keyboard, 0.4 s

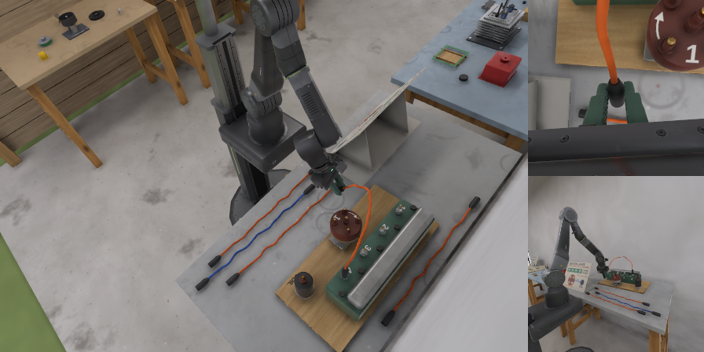R 120 983 640, 42 89 -15, -57 14 -81, 19. Base. Camera 1976, -11 80 59, 99 14 0

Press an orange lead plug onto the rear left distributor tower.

> d14 r48 s45 k6 q4 l10 x19
